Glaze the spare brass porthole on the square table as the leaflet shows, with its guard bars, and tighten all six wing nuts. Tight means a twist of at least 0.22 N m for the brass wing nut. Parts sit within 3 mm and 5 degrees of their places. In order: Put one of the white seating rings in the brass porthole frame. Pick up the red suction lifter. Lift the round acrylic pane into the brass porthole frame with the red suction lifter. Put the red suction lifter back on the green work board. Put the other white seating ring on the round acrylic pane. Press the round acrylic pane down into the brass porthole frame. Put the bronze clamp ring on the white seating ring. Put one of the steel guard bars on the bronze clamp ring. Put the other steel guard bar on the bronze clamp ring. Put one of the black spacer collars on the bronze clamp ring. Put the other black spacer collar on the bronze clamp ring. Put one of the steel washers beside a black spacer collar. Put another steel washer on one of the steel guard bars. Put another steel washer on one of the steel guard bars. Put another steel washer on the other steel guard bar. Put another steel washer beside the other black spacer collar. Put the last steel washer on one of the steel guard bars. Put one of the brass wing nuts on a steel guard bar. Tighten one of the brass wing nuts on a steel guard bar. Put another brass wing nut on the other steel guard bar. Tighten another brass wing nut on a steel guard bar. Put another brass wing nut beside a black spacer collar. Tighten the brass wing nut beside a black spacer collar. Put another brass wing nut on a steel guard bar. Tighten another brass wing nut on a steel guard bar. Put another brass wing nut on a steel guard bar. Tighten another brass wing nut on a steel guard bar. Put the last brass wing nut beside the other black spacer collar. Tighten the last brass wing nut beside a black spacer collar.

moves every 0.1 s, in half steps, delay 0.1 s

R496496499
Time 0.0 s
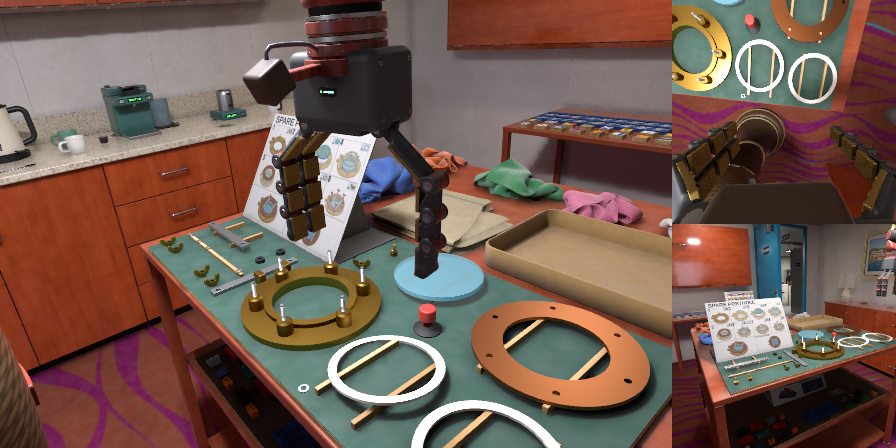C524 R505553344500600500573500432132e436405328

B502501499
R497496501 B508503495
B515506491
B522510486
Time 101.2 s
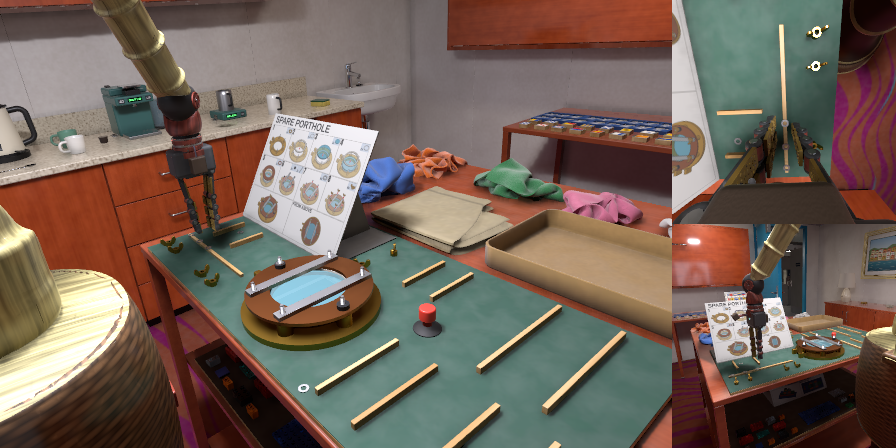C524 R415604494500600499422500438024e406457423

hold
hold
hold
R501510498
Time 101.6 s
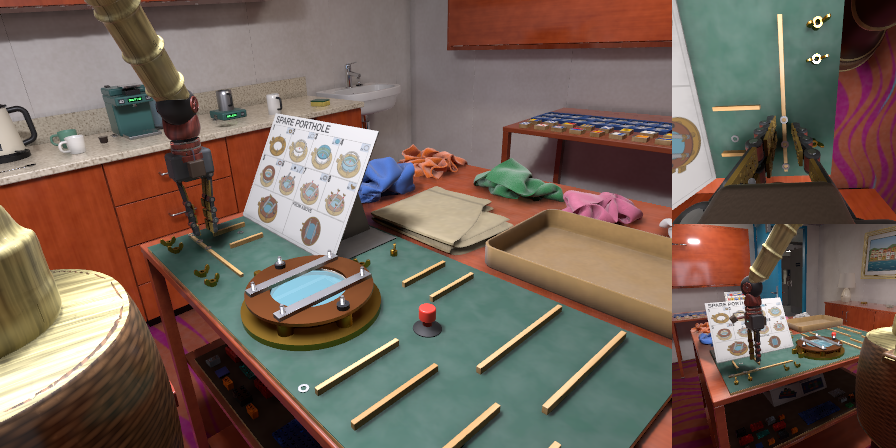C524 R414605494500600500422500438024e406458424

R501524498
R500538496
R499542497502500501488
R499536497
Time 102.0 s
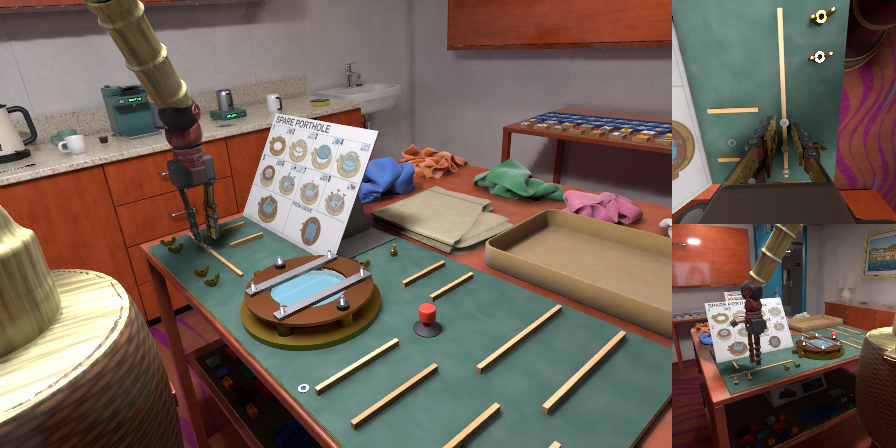C524 R415612494500600500422500438024e407463427

R499520497
R500506496
R500498496
hold
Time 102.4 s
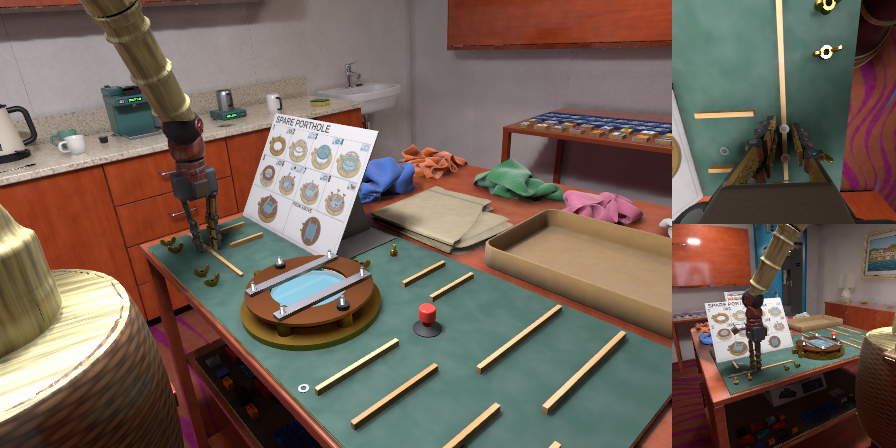C524 R415616494500600500422500438020e407464429

hold
hold
hold
R501486494500496500500
R505474489500490500500
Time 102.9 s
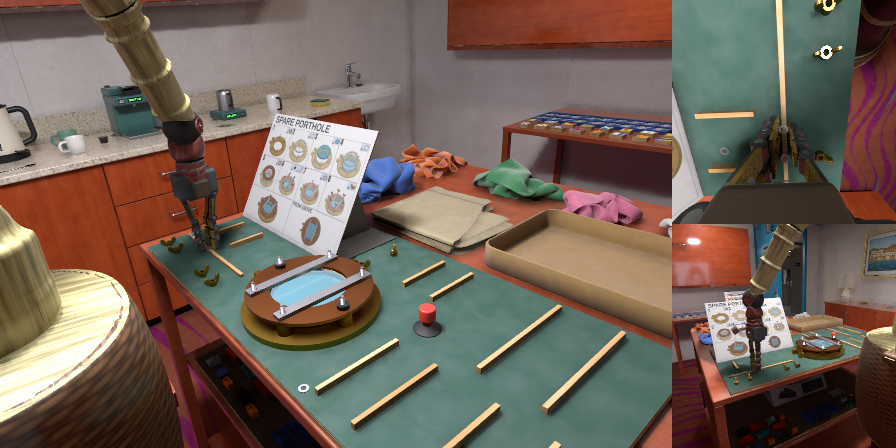C524 R415616494500600500422500437014e407464428

R514458478500480500500
R522446462500470500500
R533440440500458500500
R544442423500448500500
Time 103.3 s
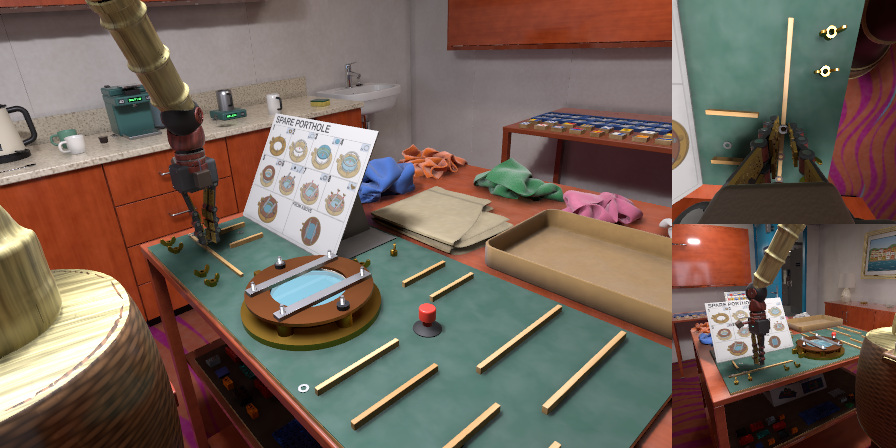C524 R417609490499600500432500427014e408458423

R552450412498442499500
R557460406498440499500
R559472402498440499500
R558478399498440499500
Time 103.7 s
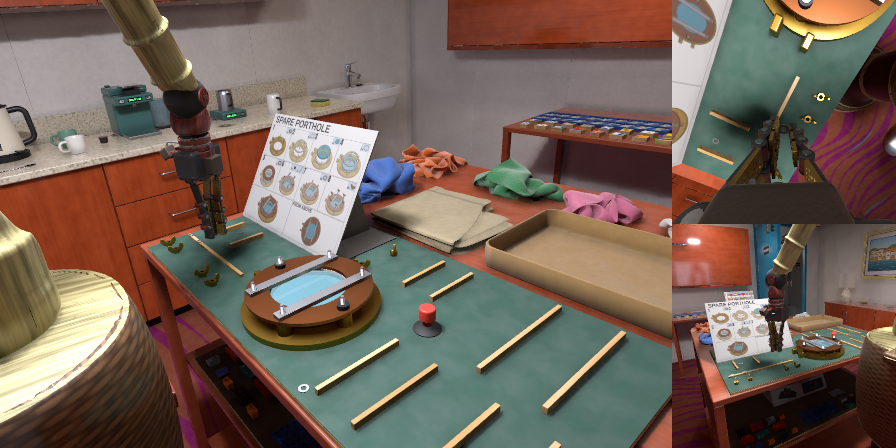C524 R430598470499600501472501404014e413445404

R558484399496438498500
R558488400496438498500
R559494398496440498500
R561500399498440499500
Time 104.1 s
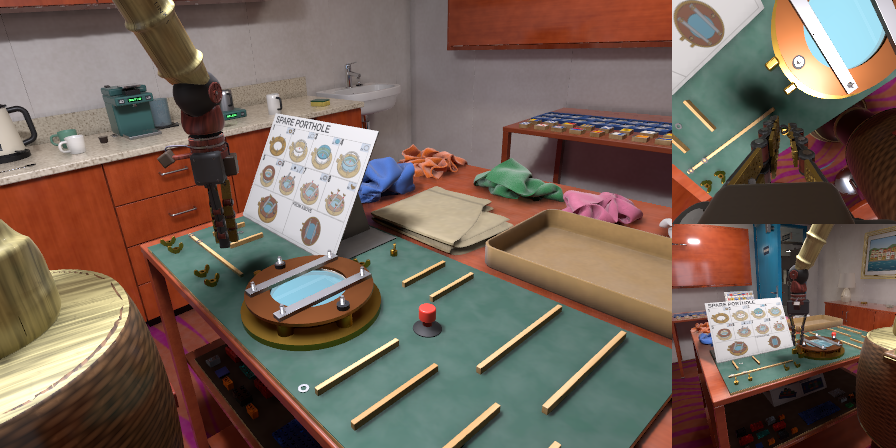C524 R440595451499600501512501401014e416441394

R557506406498444499500
R551512414499450497500
R539516432497460496500
R525516452496472498500
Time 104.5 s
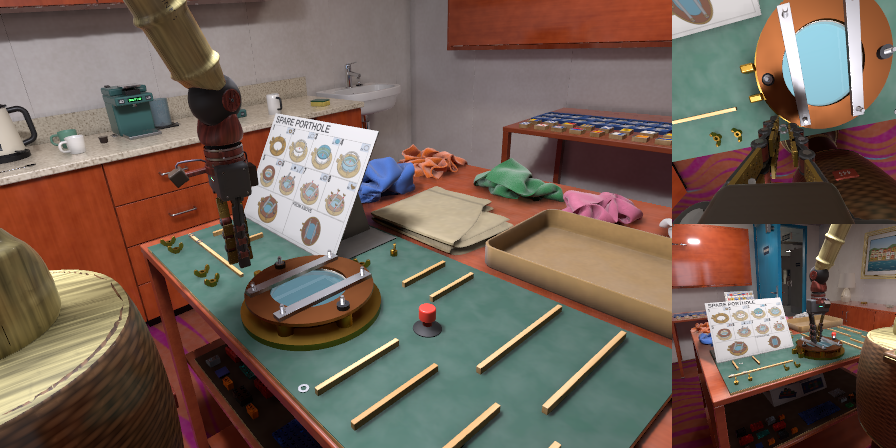C524 R454597429499600501554501416014e422439384

R513514475498484499500
R505510489
R503504495
R502500496499500497500
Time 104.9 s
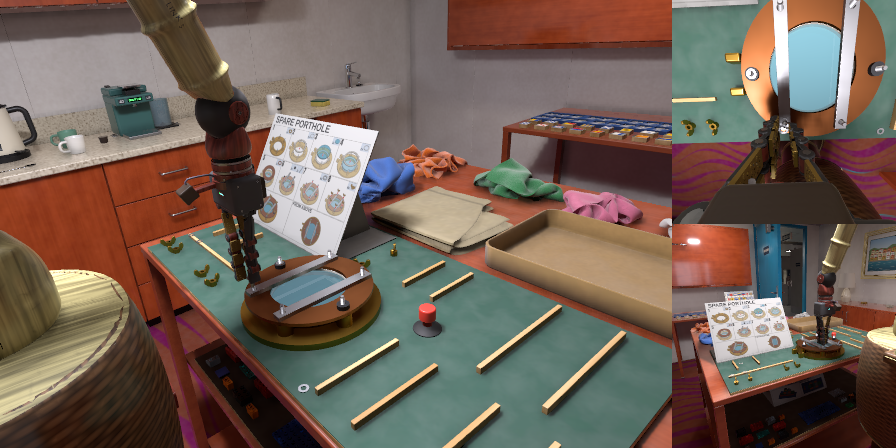C524 R456600425499600500563501422014e424440384

hold
R499498497
hold
hold
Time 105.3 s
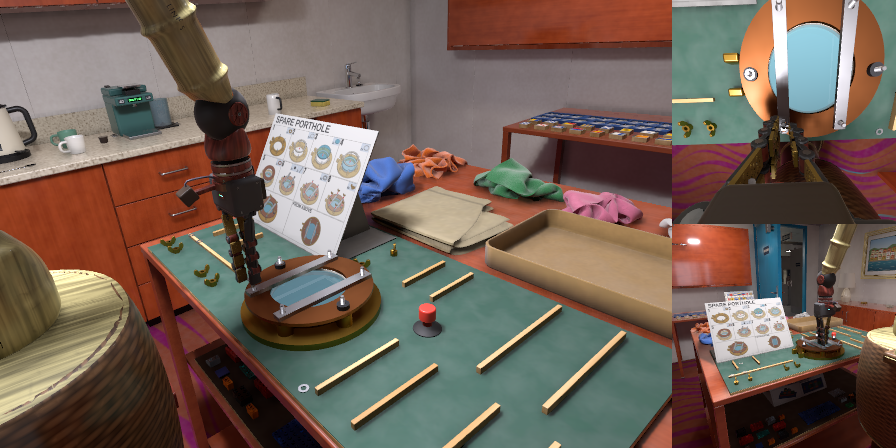C524 R456600425500600500563500422014e424440384

R501500498
R499502497
R499504497
R499506497
R499508497
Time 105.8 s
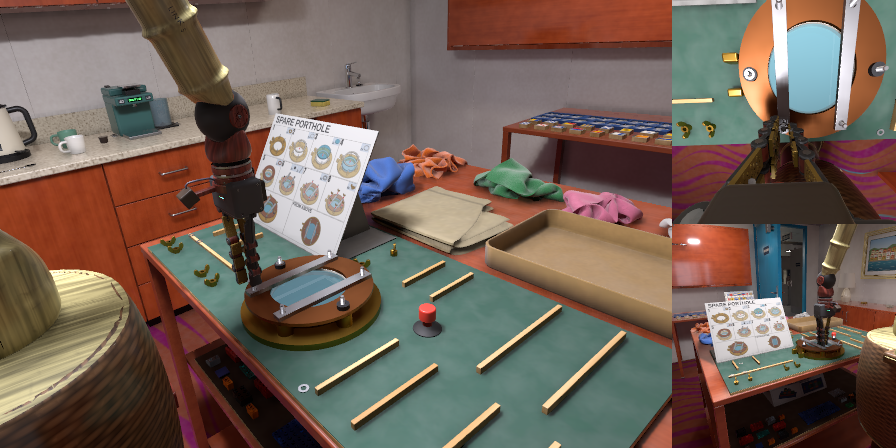C524 R456601425500600500563500422014e424441385

R499510497
R501510498
R502508496
R500504496
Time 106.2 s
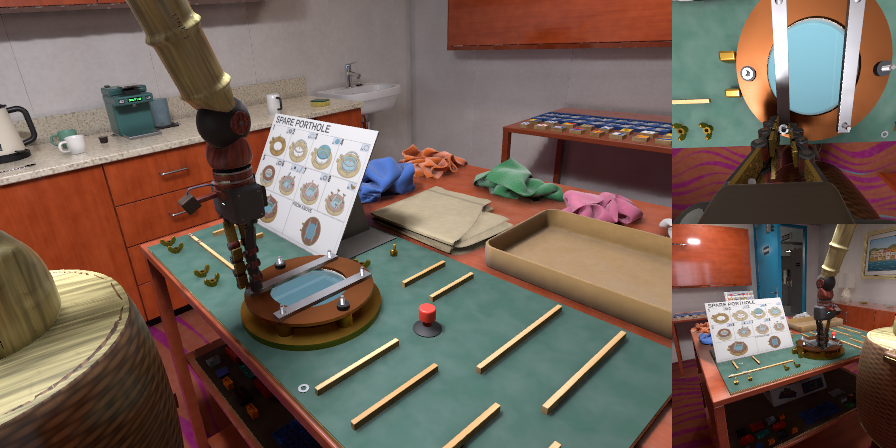C524 R456604425500600500563500422014e426442387

hold
hold
hold
R499498497499500502510
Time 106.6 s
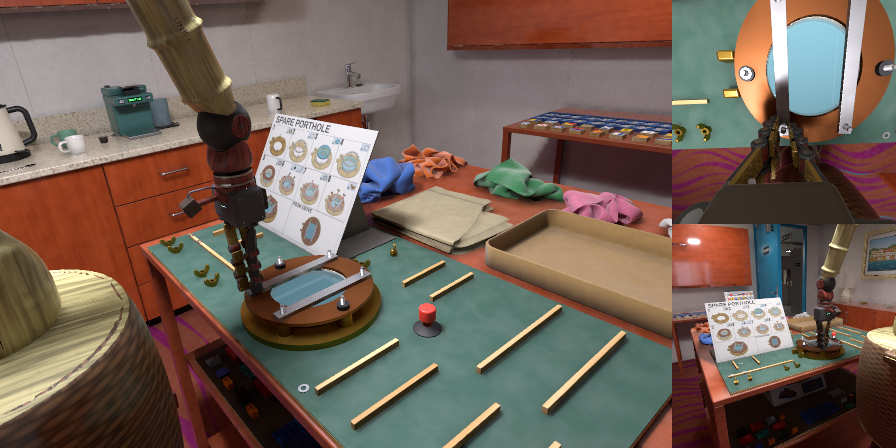C524 R456605425500600500563500422014e426443387

hold
hold
hold
hold
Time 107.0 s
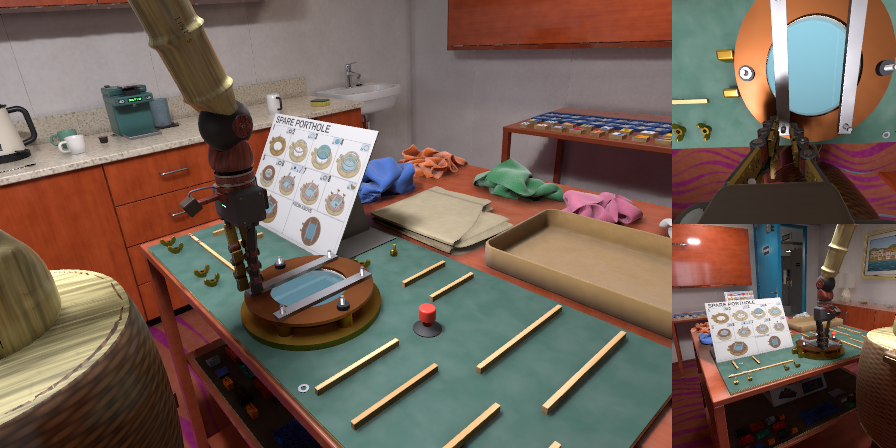C524 R456605425500600499563500422022e426443387

hold
hold
hold
R501490498
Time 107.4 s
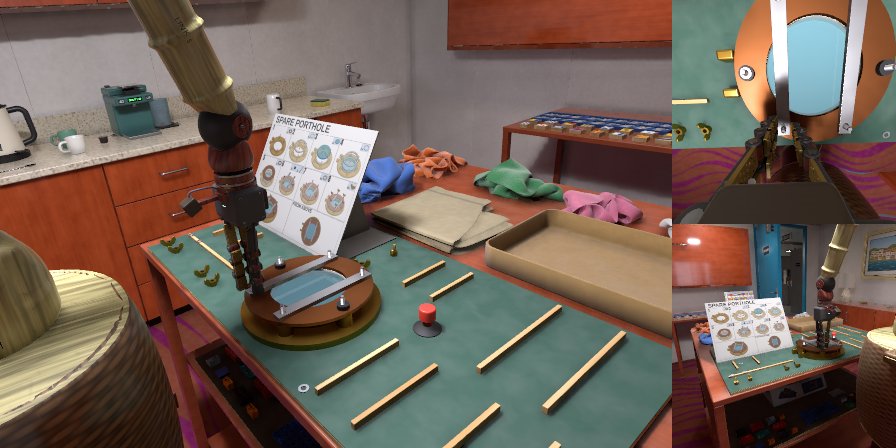C524 R456605425500600499563500422024e426443387

R498480499
R494470508500494500500
R486464518500488500500
R475462536500478500500
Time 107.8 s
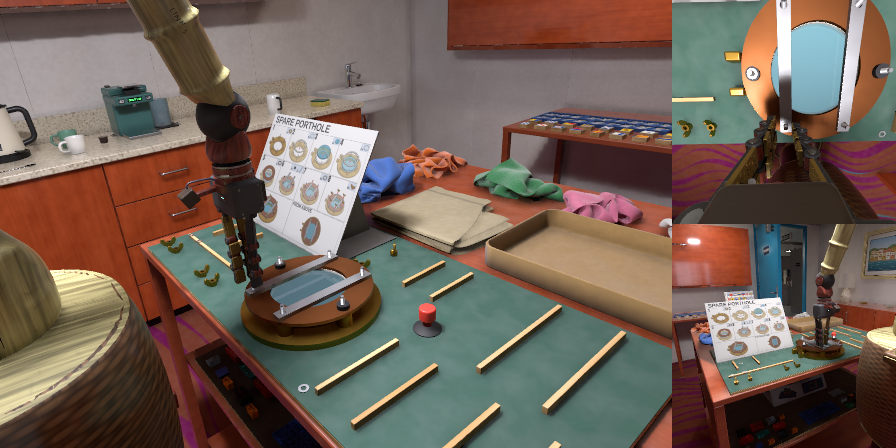C524 R455599427500600499566500425024e423440385

R464464553502470501500
R454474573502460501500
R444484584500452500500
R438490594500446500500
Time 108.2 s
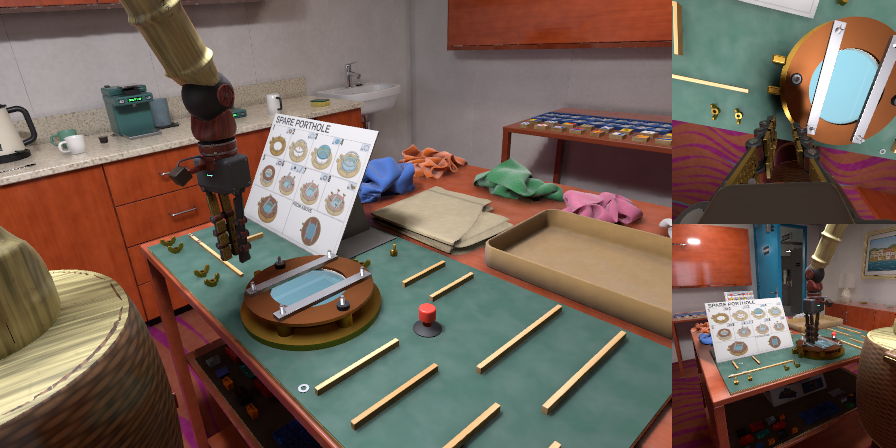C524 R447594440500600499582499443024e419438387

R437494596501446503500
R438498594501446503500
R438500594502446501500
R437504596504446502500
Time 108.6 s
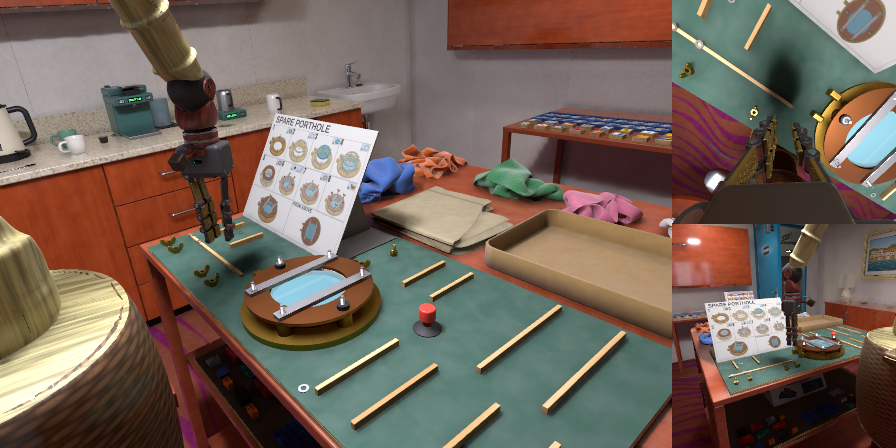C524 R432594463501600498599499484024e413443401

R437506596503446504500
R438510594501446503500
R438514594502446501500
R440520591502446501500
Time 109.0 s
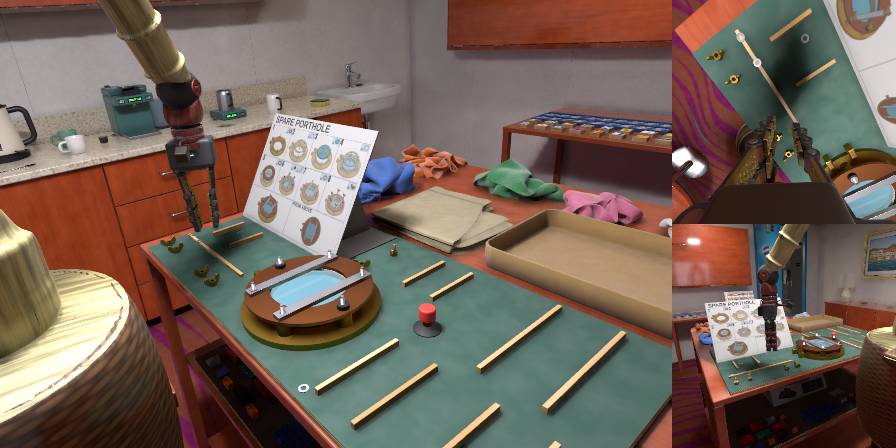C524 R419597484501600498597500524024e407450415

R442524587504448502500
R451528574504454502500
R462526561502462501500
R473520540502472501500
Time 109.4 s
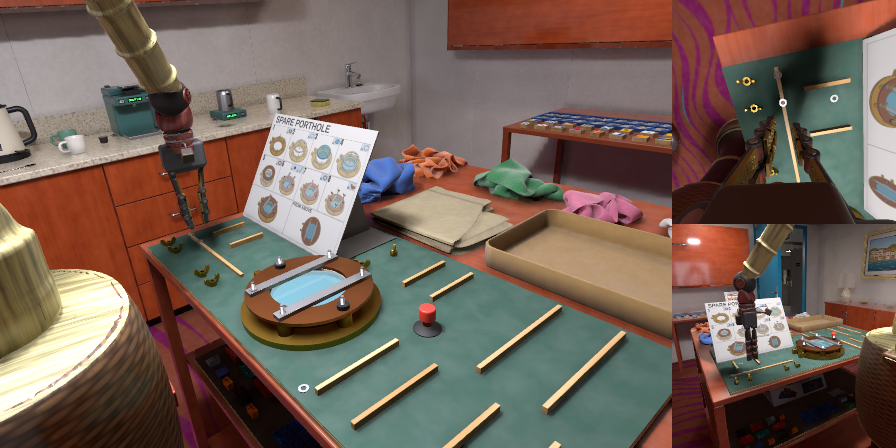C524 R408603501501600498583500556024e403459427

R483514525504482502500
R492506512504490502500
hold
hold
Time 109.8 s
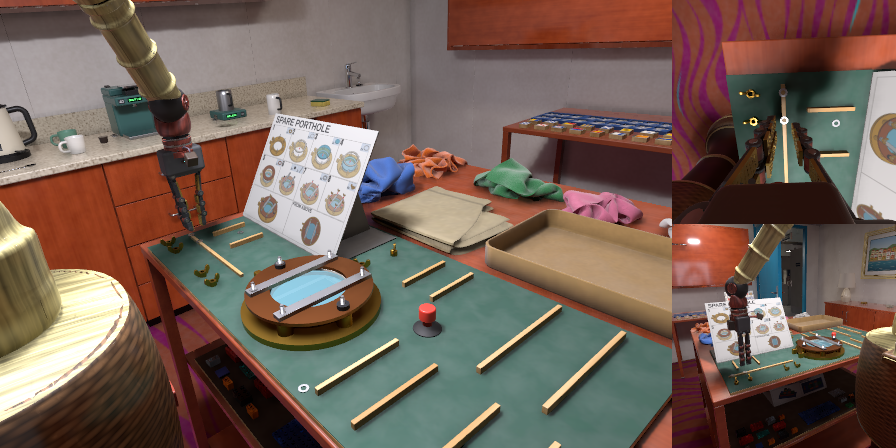C524 R406605505500600499578500563024e402462430

hold
R500510496
R500524496
R500538496500502500500
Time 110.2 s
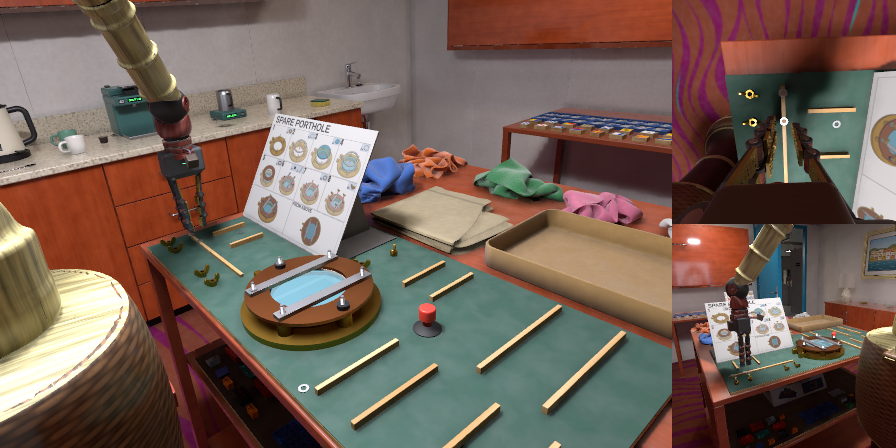C524 R406608505500600499578500563024e402464431

R501542498502502501488
R500534496
R500518496
R499506497501500498500
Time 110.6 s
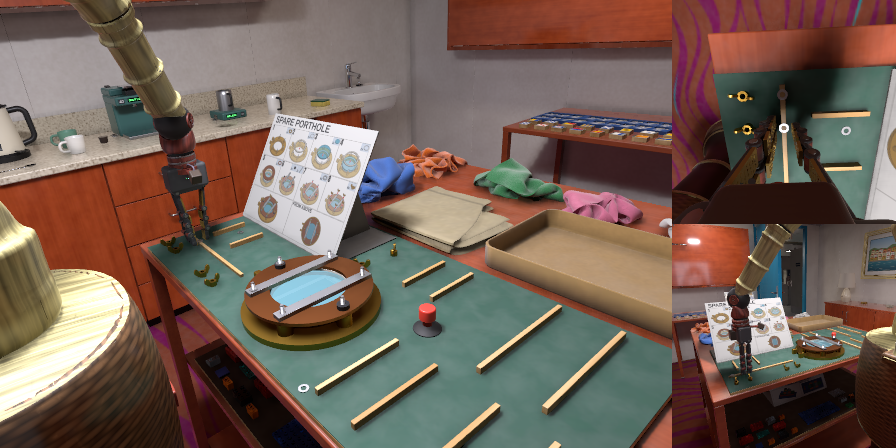C524 R406616505500600500578500562024e402468434

hold
R499496497
hold
hold
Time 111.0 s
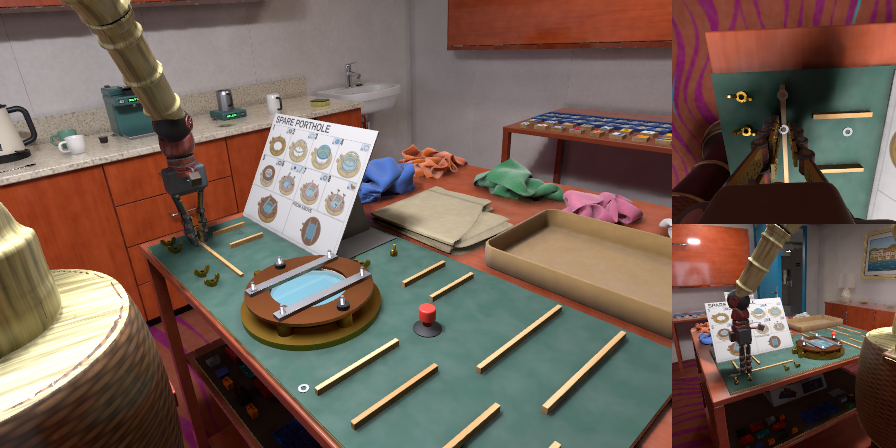C524 R406616505500600500578500562014e402468434

hold
R505486496500502500500
R509474491500508500500
R524456483500518500500
R542446470500526500500
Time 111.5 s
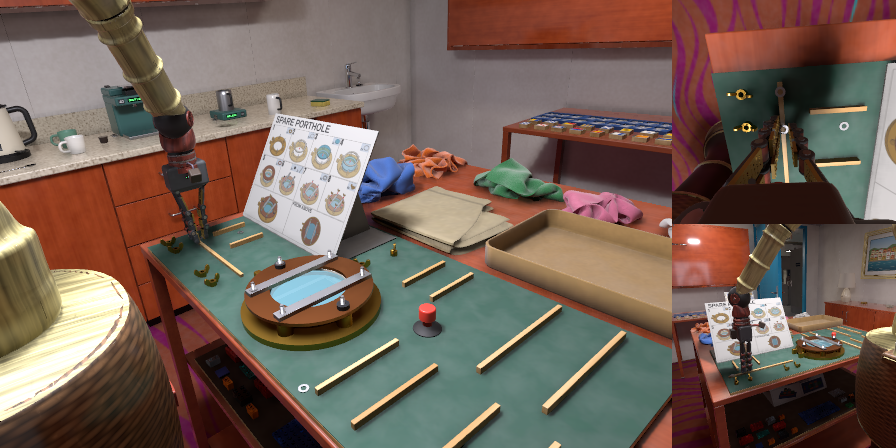C524 R409612503500600500582500557014e403465432

R564442459500538500500
R579446446500546500500
R591454441500550500500
R595462438500552500500
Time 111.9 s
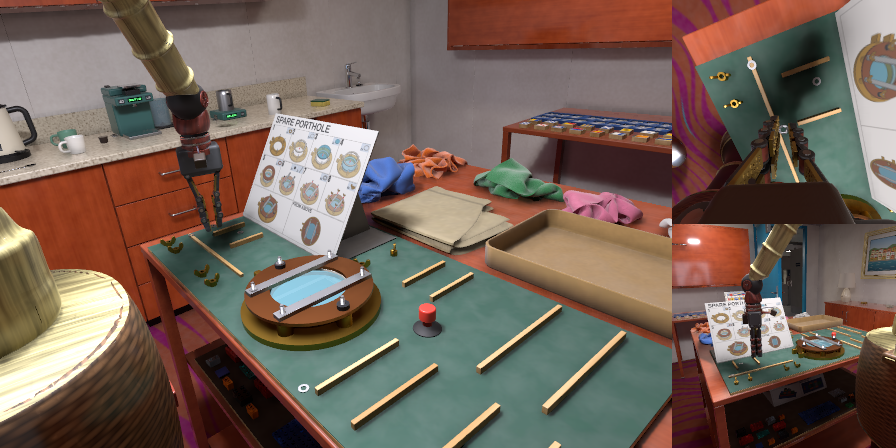C524 R425601493500600501596500528014e411455421

R597472437498552499500
R600478437498552499500
R601482435498552499500
R601484435498552499500
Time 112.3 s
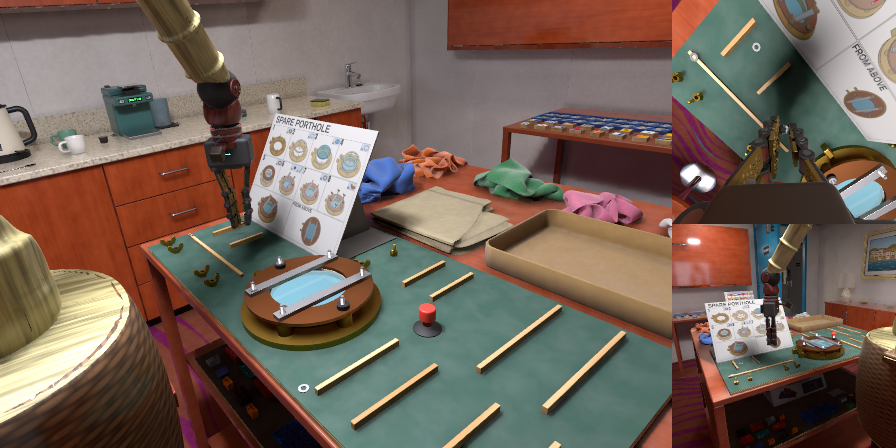C524 R446596479499600501599501489014e421450412

R601490435498552499500
R602494433498552499500
R602496433499552497500
R601498435499552497500
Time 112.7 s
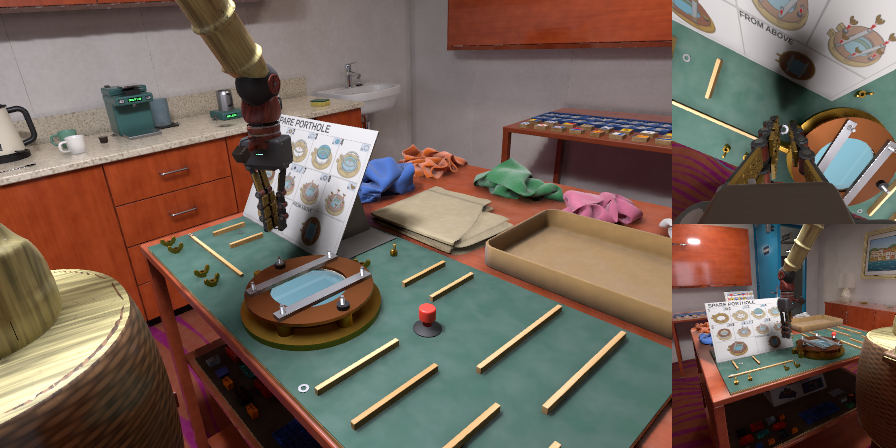C524 R465595467499600500590501456014e428448406

R595504437498550499500
R588512442498546499500
R570516455499536497500
R550516469499524497500
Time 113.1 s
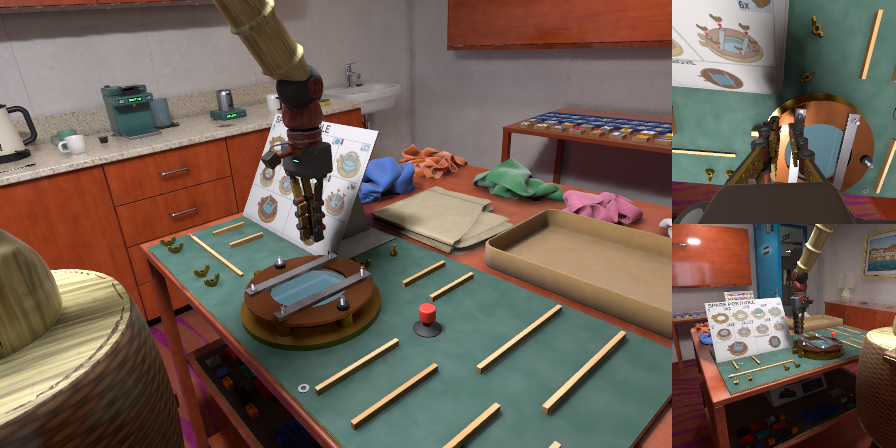C524 R487597454499600501567501426014e440450400

R525514481499514497500
R510510489
R503504495
R501500498498500499500
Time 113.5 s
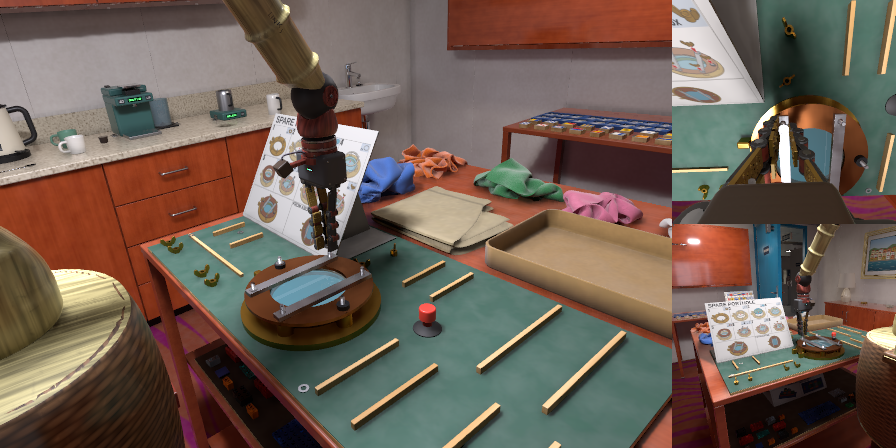C524 R490600451500600500562500422014e443451401

hold
hold
hold
R499498497
R499500497503500499500
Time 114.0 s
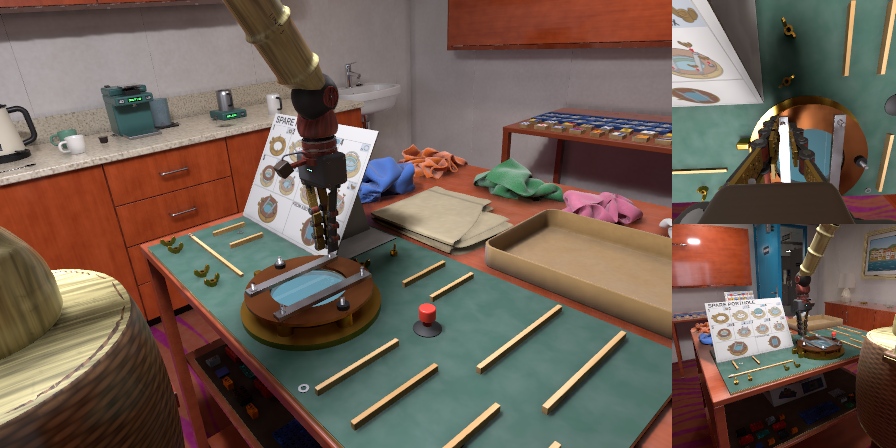C524 R490600452500600499562499422014e443452401

R499504497
R499506497
R499508497
R499510497
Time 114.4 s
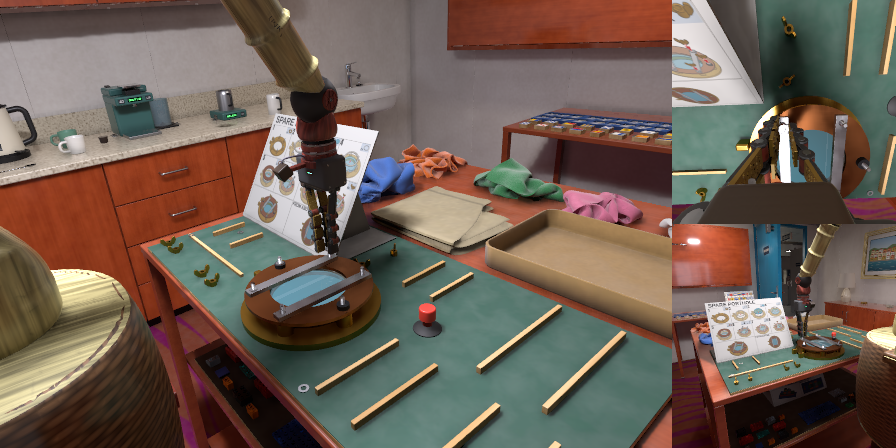C524 R490602452500600500562500422014e444453401

R499510497
R499510497
hold
hold
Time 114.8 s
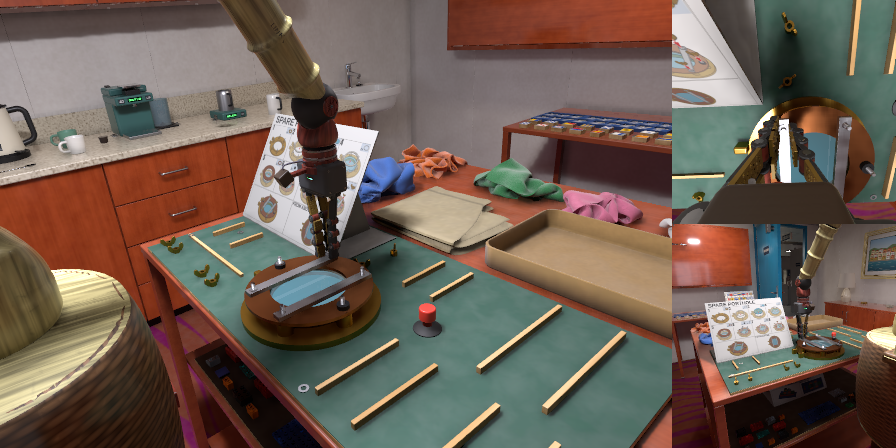C524 R490605452500600500562500422014e444454402

hold
R499496497500500500510
hold
hold
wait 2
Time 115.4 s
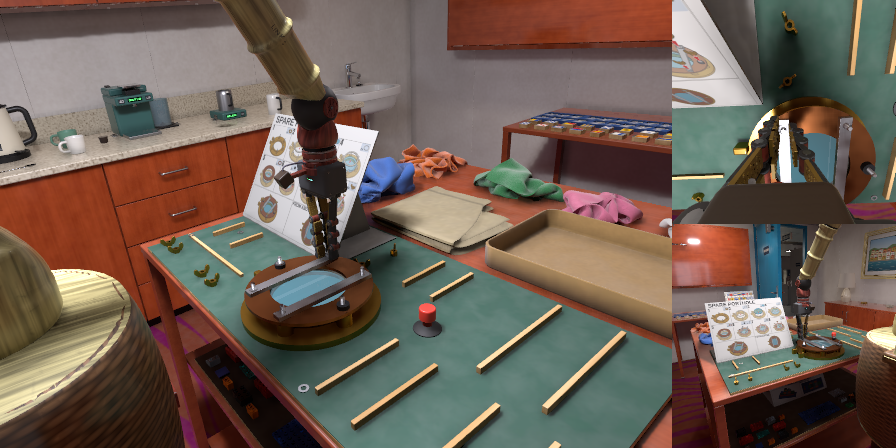C524 R490605452500600500562500422016e444454402

hold
hold
hold
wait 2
R499488497
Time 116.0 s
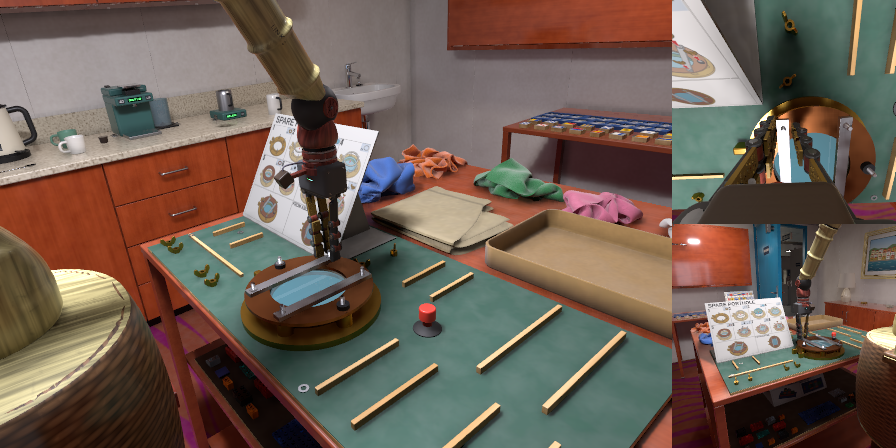C524 R490605452500600500562500422024e444454402

R498478499500498500500
R489468503500494500500
R476464512500490500500
R458464526500480500500
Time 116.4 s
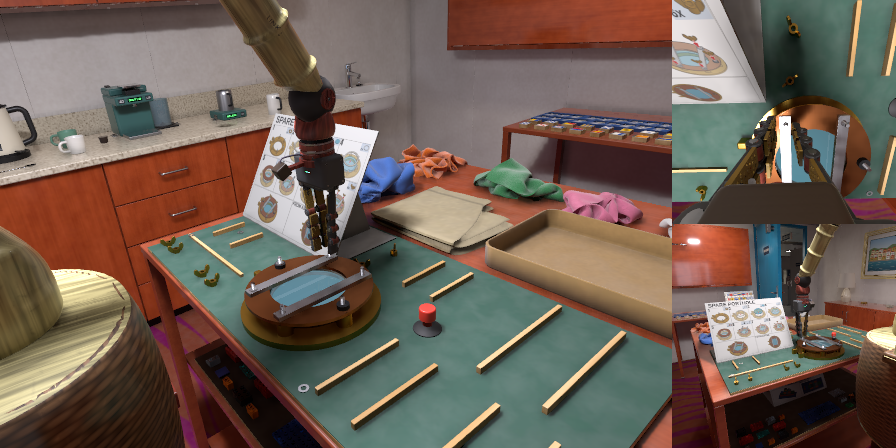C524 R488599453500600500565500424024e441451401

R441466537500470500500
R423476550500464500500
R411482560501458503500
R403490563501454503500
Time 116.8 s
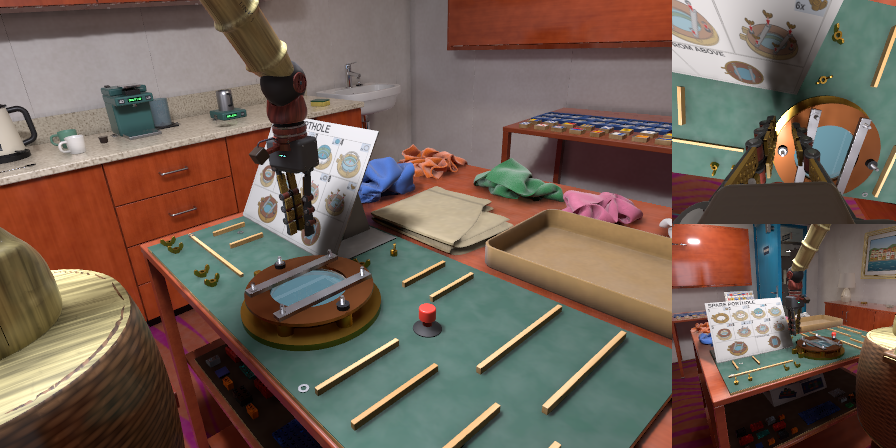C524 R472594464501600500583500444024e432448404

R402494564502452501500
R402496564502452501500
R402498564501452503500
R402500564501454503500
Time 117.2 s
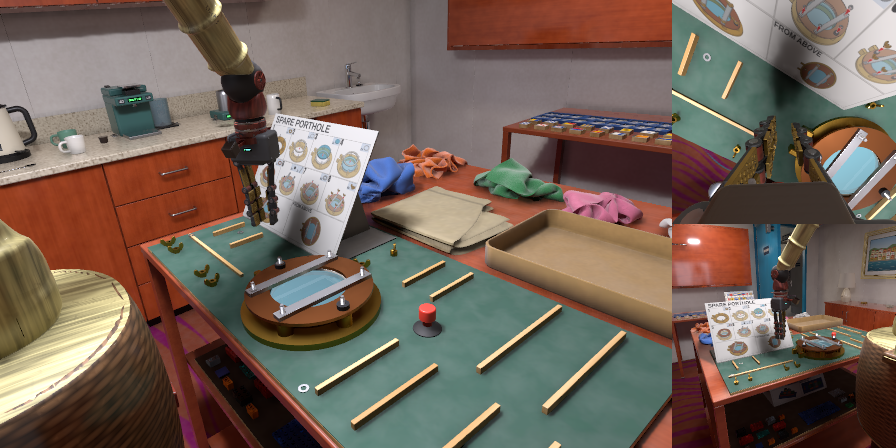C524 R451594479501600500597499477024e422449411

R402502564501454503500
R402504564502452501500
R402506564502452501500
R402510564501454503500
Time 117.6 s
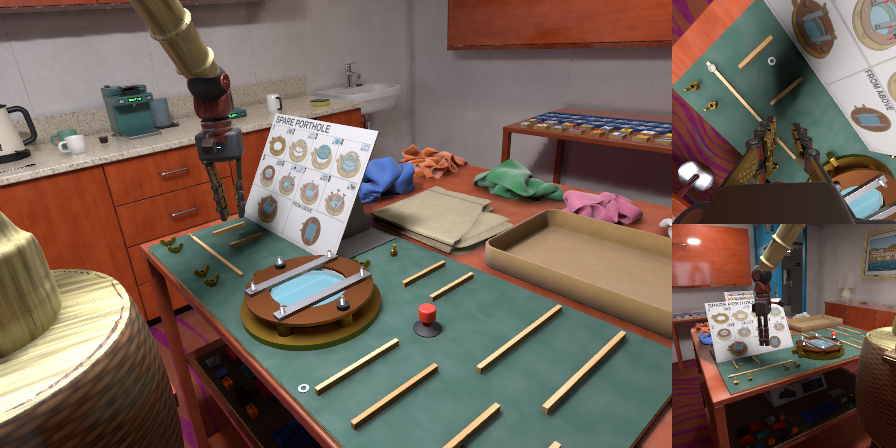C524 R429595493501600500599499512024e413452420

R402512564501454503500
R403518563502452501500
R409522559502454501500
R420526551502460501500
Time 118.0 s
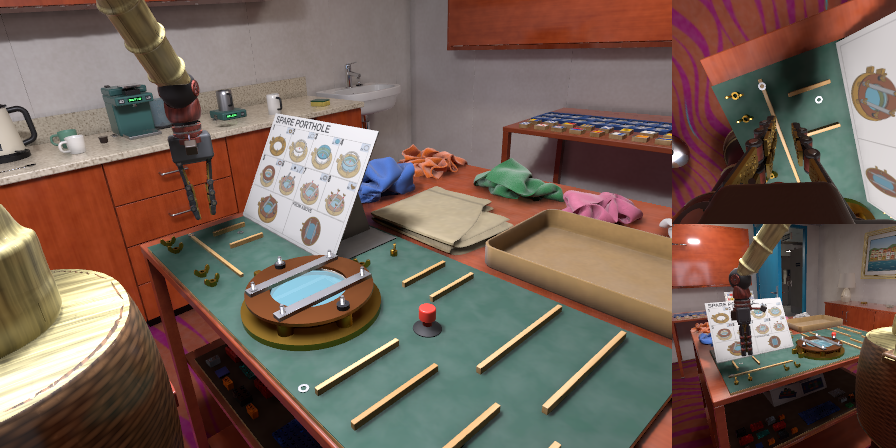C524 R409600508501600499589500545024e403460429

R435526543501466503500
R454520528503476504500
R473514518504484502500
R488506505
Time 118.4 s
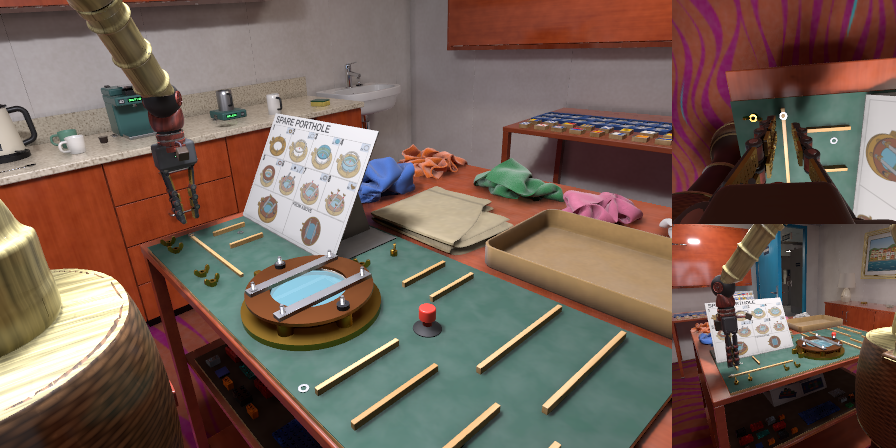C524 R398605515500600500579500562024e398466435

hold
hold
Re501522503
hold
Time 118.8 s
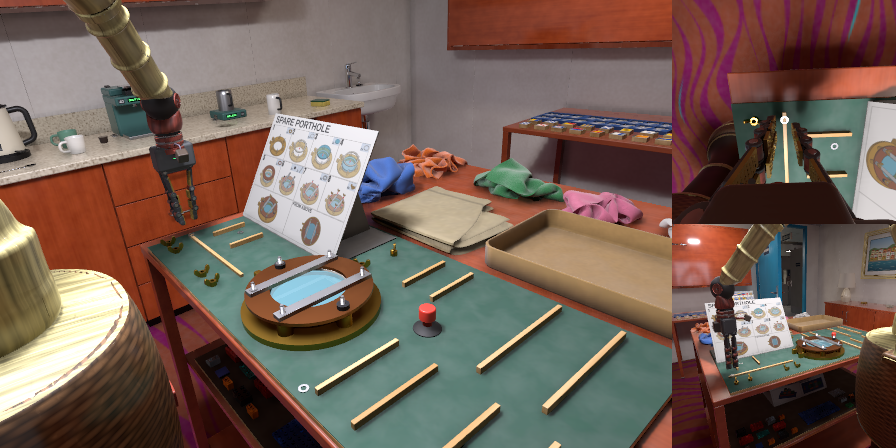C524 R398605515500600500578500562024e398467435

R499496497
R499500497
R499510497
R501522498500498500500
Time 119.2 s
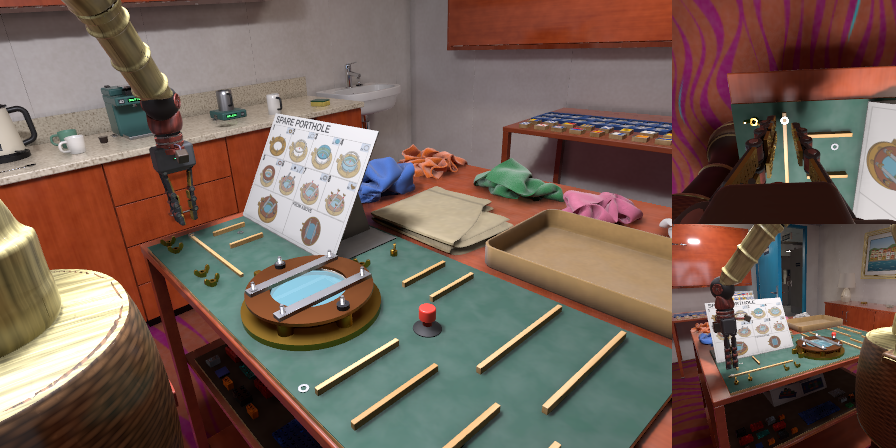C524 R398606515500600500578500562024e398467435

R501536498
R501544498500500500488
R500536496
R499518497
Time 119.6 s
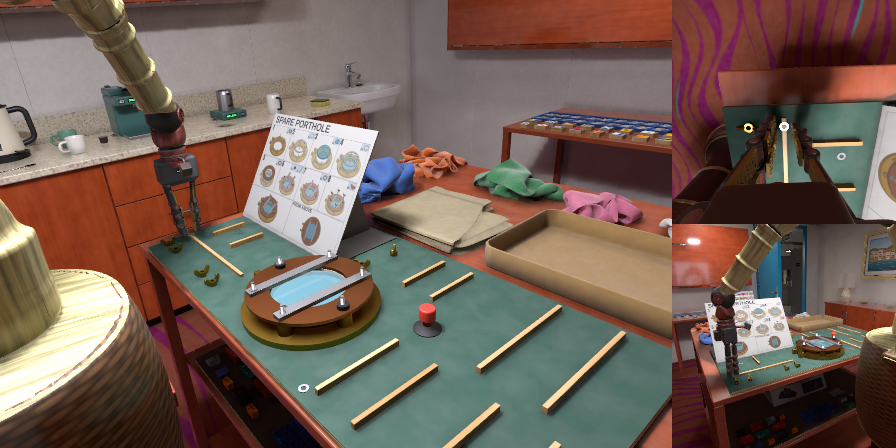C524 R398615515500600499578501563024e398473439

R499504497
hold
hold
hold
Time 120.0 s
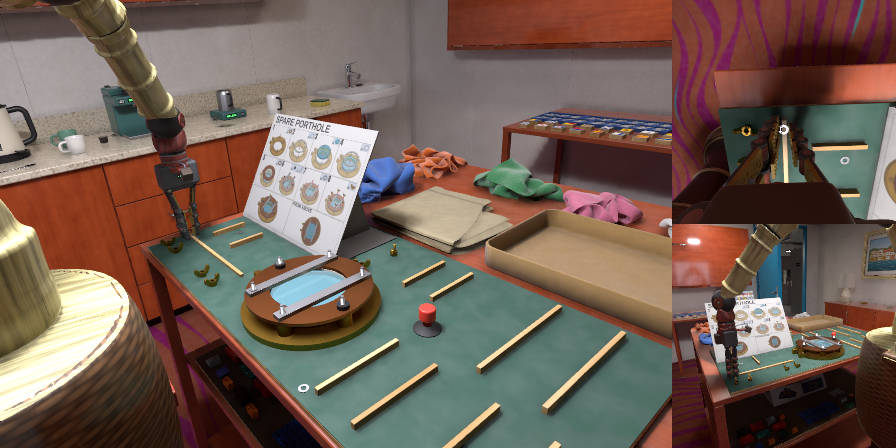C524 R398616515500600500578500563014e398474439

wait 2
R504486493500502500500
R507474486500506500500
R518458469500514500500
R533448449500522500500
